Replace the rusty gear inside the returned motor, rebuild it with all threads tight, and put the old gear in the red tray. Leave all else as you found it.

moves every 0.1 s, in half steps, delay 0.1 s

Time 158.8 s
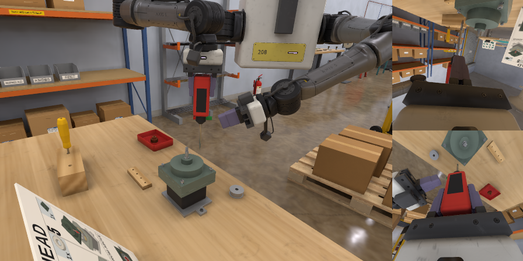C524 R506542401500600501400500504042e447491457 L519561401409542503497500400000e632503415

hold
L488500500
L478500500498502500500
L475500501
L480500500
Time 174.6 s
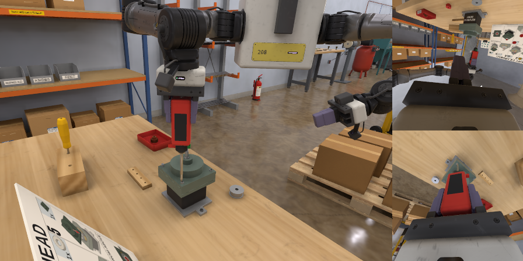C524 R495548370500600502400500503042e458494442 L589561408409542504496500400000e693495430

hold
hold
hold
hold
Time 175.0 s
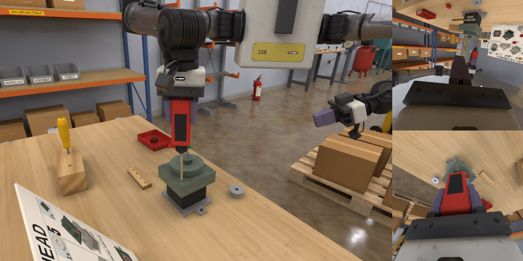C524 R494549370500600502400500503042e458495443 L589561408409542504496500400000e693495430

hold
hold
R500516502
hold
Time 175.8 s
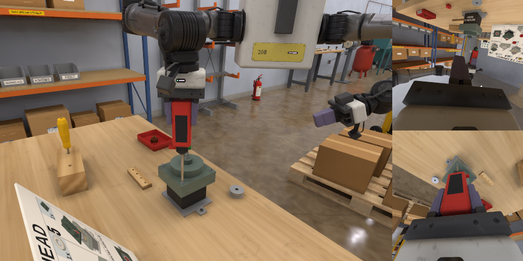C524 R495550370500600501400500501042e458495443 L589561408409542504496500400000e693495430

hold
hold
hold
R500506502
R500496502498500500500
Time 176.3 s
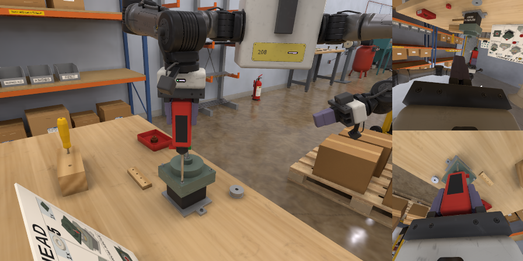C524 R495550370500600501400500501042e458495443 L589561408409542504496500400000e693495430

R500490502500496500500
R500486500500490500500
R500480500500488500500
R498482500500490500500
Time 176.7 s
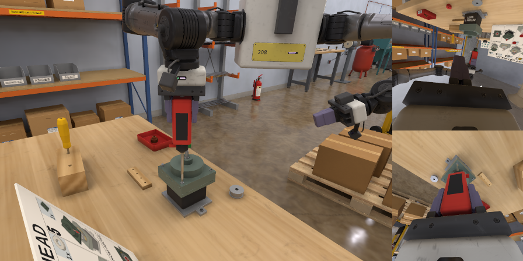C524 R495548371500600501400500495042e458494443 L589561408409542504496500400000e693495430

R497480504500494500500
R492474511e492486509
R476470528500504500500e476484528
R459472549500508500500e459486549
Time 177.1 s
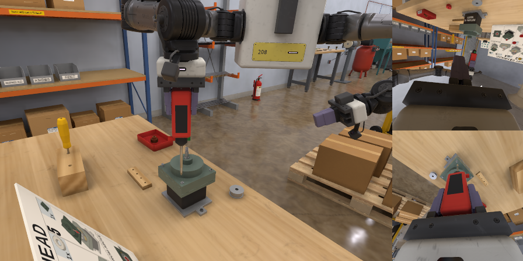C524 R493543373500600500400500494042e456492446 L589561408409542504496500400000e693495430

R448484565500510500500e450494563
R445492570500512500500
R453512560502510500500
R467526542502508500500
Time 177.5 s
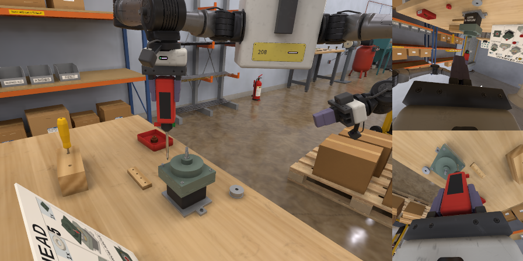C524 R482541386500600500400500501042e446492459 L589561408409542504496500400000e693495430

R483534523
R492530509500502500500
R498522500
R500514498
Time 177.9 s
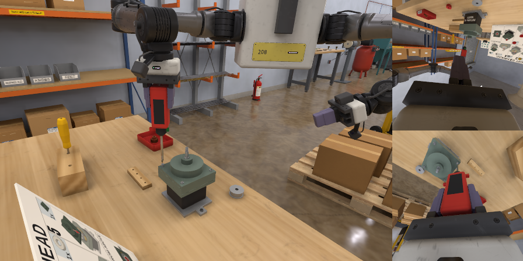C524 R480548389500600501400500503042e444495462 L589561408409542504496500400000e693495430

R500510500
R500512500
R500516500
R500518502
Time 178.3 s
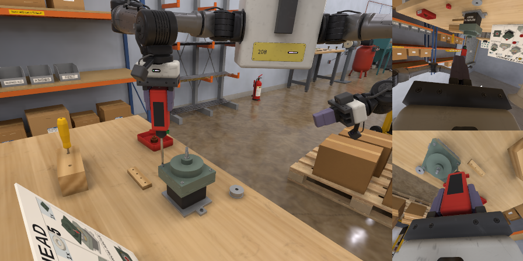C524 R480549389500600501400500503042e444495462 L589561408409542504496500400000e693495430

R500518502
hold
hold
hold
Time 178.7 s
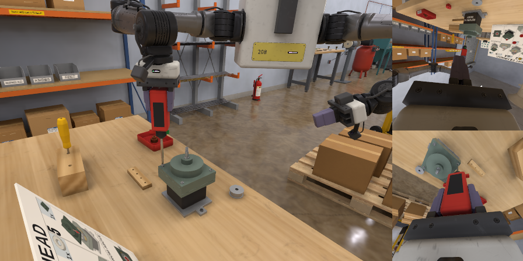C524 R480549389500600501400500503042e444495462 L589561408409542504496500400000e693495430

hold
R500518502
hold
R500518502
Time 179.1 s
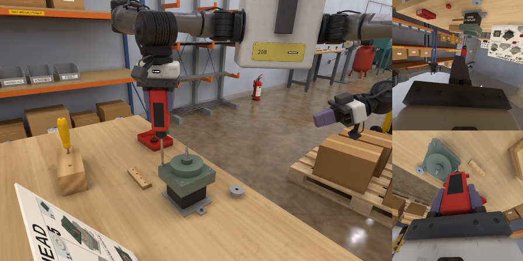C524 R480549389500600501400500503042e444495462 L589561408409542504496500400000e693495430

hold
R500518502
hold
R500518502
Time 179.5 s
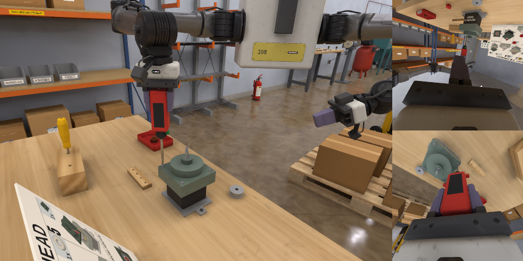C524 R480549389501600501400500503042e444495462 L589561408409542504496500400000e693495430

hold
R500518502
hold
R500518502
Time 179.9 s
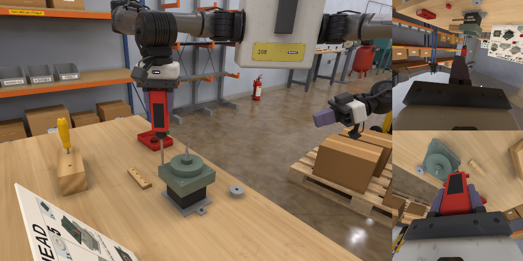C524 R480549389501600501400500503042e444495462 L589561408409542504496500400000e693495430

hold
R500518502
hold
R500518502
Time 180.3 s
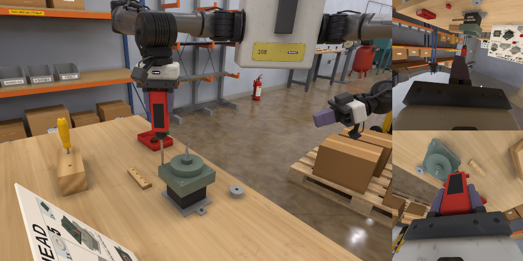C524 R480549389501600501400500503042e444495462 L589561408409542504496500400000e693495430

hold
hold
R500518502
hold
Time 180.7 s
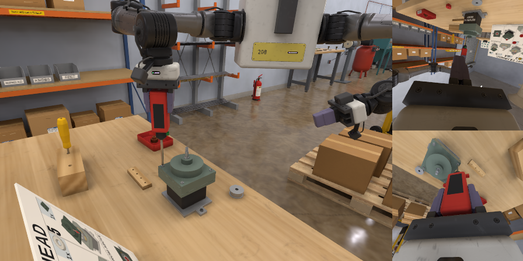C524 R480550389501600501400500503042e444495462 L589561408409542504496500400000e693495430

hold
hold
hold
hold
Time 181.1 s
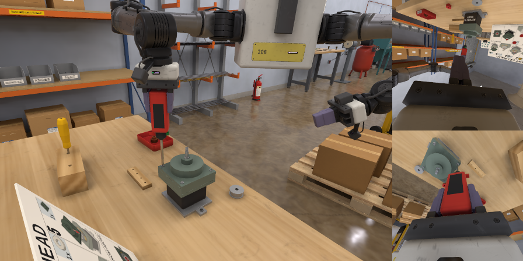C524 R480550389501600501400501501042e444495462 L589561408409542504496500400000e693495430

hold
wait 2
R500506502
R500498502498500502500
R500492502498494502500
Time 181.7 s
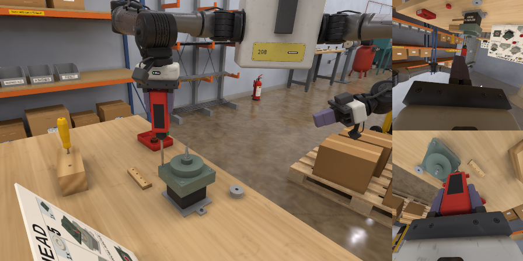C524 R480550389500600501400500501042e444496462 L589561408409542504496500400000e693495430

R500486500500490502500
R498480500502488500500
R498480500500490500500
R494484501500498500500
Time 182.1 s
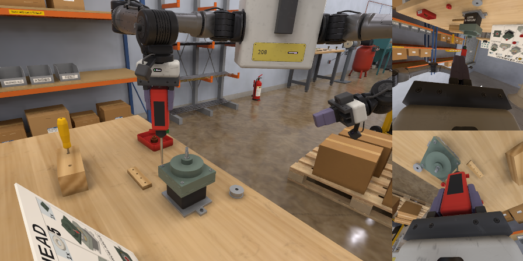C524 R480547389500600501400500494042e444495462 L589561408409542504496500400000e693495430

R483484503500510500500
R460486506500530500500
R437490510500546500500e486492528
R426498512500562500500
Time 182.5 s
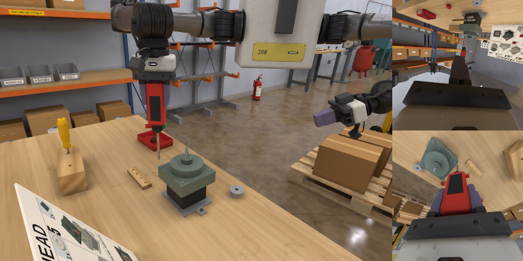C524 R474545390500600501400500508042e442494466 L589561408409542504496500400000e693495430

R424502513500570500500
R428504512500574500500
R432504513500576500500
R435504509500576500500
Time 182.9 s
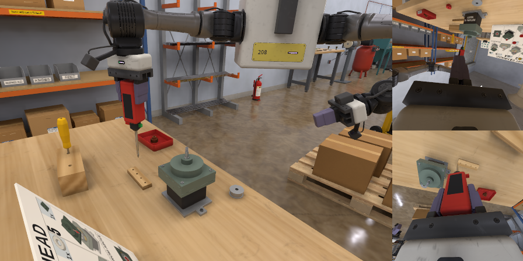C524 R459545393501600501416500555042e439495472 L589561408409542504496500400000e693495430

R437506510500578500500
R439506510500578502500
R439506510500578502500e494498517
R439506510500576500500e495496513
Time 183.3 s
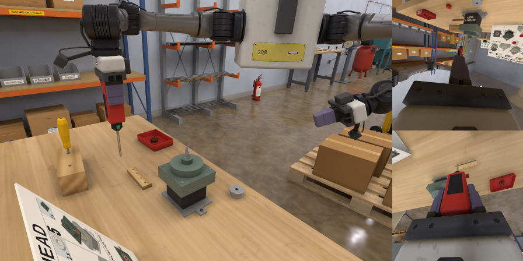C524 R446547395501600500458500591042e437496476 L589561408409542504496500400000e693495430

R439504510500576500500
R439506510500576500500
R439506510500578500500
R437508510500578500500
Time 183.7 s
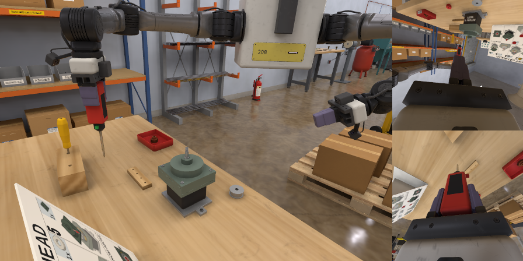C524 R433548397501600500512500599042e436497478 L589561408409542504496500400000e693495430

R434508511500576502500
R430510512500574502500
R426512512500572500500
R426516512500566500500e504502491
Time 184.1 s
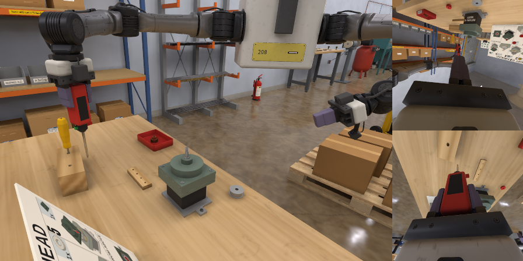C524 R419551399501600500562500578042e436498478 L589561408409542504496500400000e693495430

R433518509500556502500e505500487
R454520507500538502500e503502486
R477518503500520500500
R491512502
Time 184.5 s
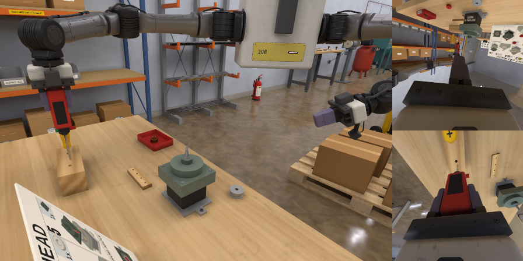C524 R408554401500600499585500553042e437498476 L589561408409542504496500400000e693495430

R496504499500502500500
hold
hold
hold
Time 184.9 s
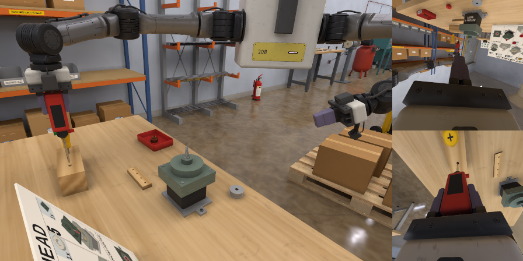C524 R407556401501600500587500550042e437499476 L589561408409542504496500400000e693495430

R500504502
R500514502
R500524502
R500530500
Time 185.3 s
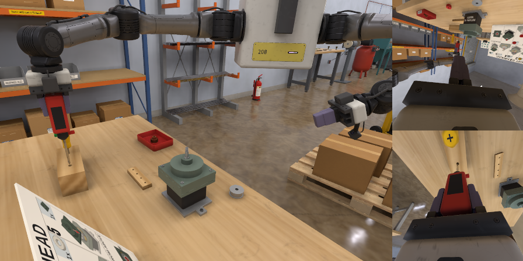C524 R407559401501600500586500550042e437500476 L589561408409542504496500400000e693495430

R500542500500500502500
R500554500
R500556500
R498548498
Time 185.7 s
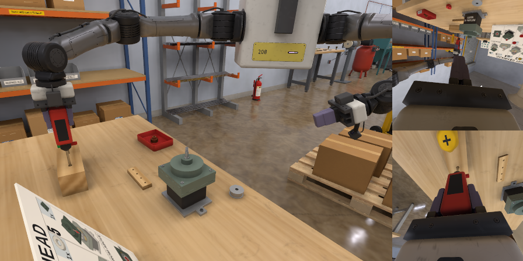C524 R407568401500600499586500550042e438502475 L589561408409542504496500400000e693495430

R498530498
R498516500
R498506500
hold
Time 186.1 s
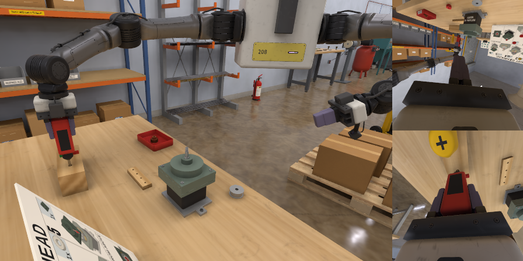C524 R407575401500600500586500550042e439505473 L589561408409542504496500400000e693495430

hold
hold
R500500500500500500519
hold
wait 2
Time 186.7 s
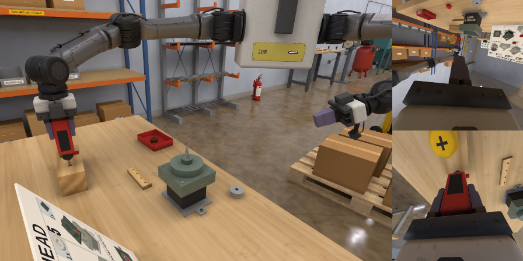C524 R407575401500600500586500550042e439505473 L589561408409542504496500400000e693495430

hold
hold
hold
hold
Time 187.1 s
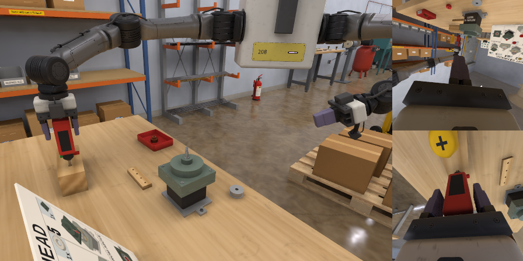C524 R407575401500600500586500550061e439505473 L589561408409542504496500400000e693495430

R500492500
R500476500
R500450500500500500496
R504424499500502500500e492470519
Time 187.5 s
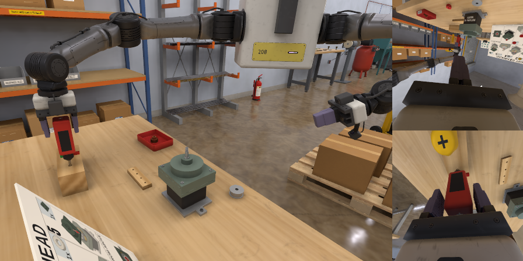C524 R407570401500600500586500550061e438503474 L589561408409542504496500400000e693495430

R523414498500504500500e489468522
R547420497500506500500e493472525
R574442497500506500500
R597468493500508500500
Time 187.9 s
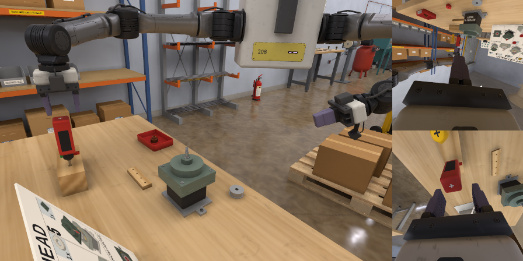C524 R416554400500600499588501547057e436498480 L589561408409542504496500400000e693495430

R610492492500510500500
R616510491500510498500
R614522492500510498500
R614528492500510498500
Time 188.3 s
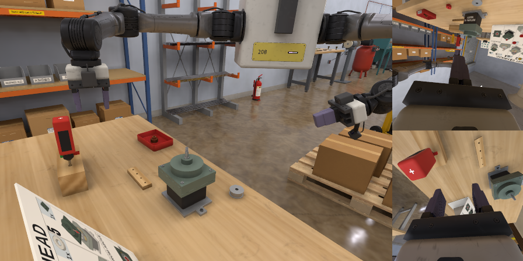C524 R436554399499600499591501542057e435498481 L589561408409542504496500400000e693495430

R614532492500512498500e509500475
R614532492500512498500e513498468
R612532492500512498500e514500462
R612532492500512500500e517504455
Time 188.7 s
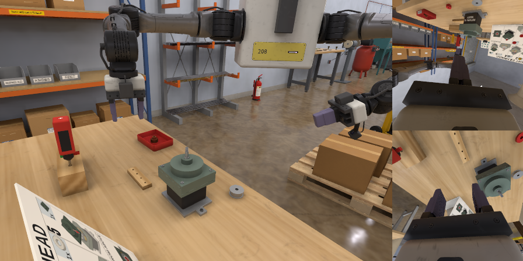C524 R462561398500600499594501533057e438498475 L589562408409542504496500400000e693495430

R611530494500512500500
R612530492500512498500
R611530494500514498500
R612530492500514498500
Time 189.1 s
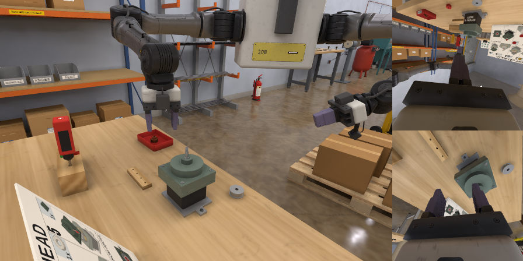C524 R485567397500600500597500524057e443500464 L589561408409542504496500400000e693495430

R612530492500512500500e540506433
R610530492500512500500e547508430
R610534492500512500500e551512431
R607544495500510498500e554520433
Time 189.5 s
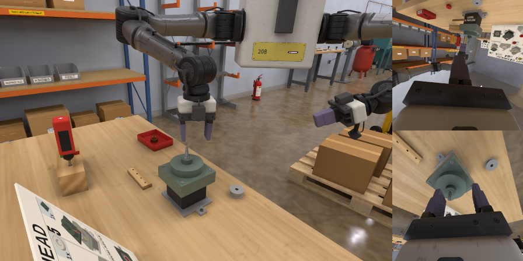C524 R508574395499600500599501515057e452502449 L589561408409542504496500400000e693495430

R601554496500510498500
R591566494500510500500
R579580494500510500500
R566592497500510500500
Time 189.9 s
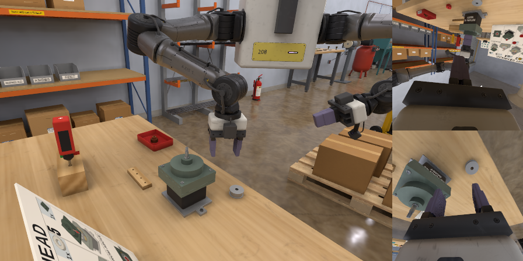C524 R527587394499600500600501508057e465510437 L589561408409542504496500400000e693495430

R547598497500508500500
R531600498498506500500e543554480
R515586499498504498500e531544490
R504560499
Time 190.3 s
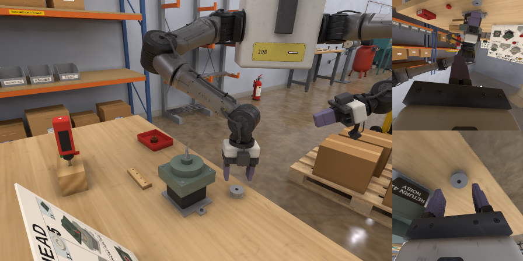C524 R535607394500600500600500503057e474521432 L589561408409542504496500400000e693495430

R500534500500502500500
R500514500
hold
hold
